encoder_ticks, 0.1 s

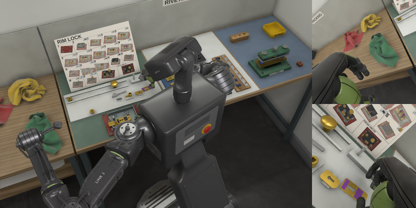R joints 40 41 -57 107 23 -75 61, 506 -180 865, 1 1 -100, 100 -8 1, 26, tips 16 19 107, 16 75 108, 6 44 74, -10 41 66, -21 39 60. L joints 87 118 -74 123 95 -63 6, 300 484 1100, 0 -1 -100, -100 0 0, 36, tips 15 -21 125, 24 -72 126, 6 -72 126, -10 -40 66, -22 -39 60. Torso joints 470. Base. Camera -542 517 2169, 53 -38 -76, -60 -80 -2
2505,2512,1396,3261,2309,1189,2739,26,16,19,107,16,75,108,6,44,74,-10,41,66,-21,39,60,3035,3396,1208,3447,3133,1329,2116,36,15,-21,125,24,-72,126,6,-72,126,-10,-40,66,-22,-39,60,470,0,0,2048

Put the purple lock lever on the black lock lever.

2495,2490,1397,3253,2268,1151,2792,26,16,18,107,16,75,108,6,44,73,-10,41,66,-21,39,60,3035,3396,1208,3447,3132,1329,2116,36,15,-21,125,24,-72,126,6,-72,126,-10,-40,65,-21,-39,59,470,0,0,2048
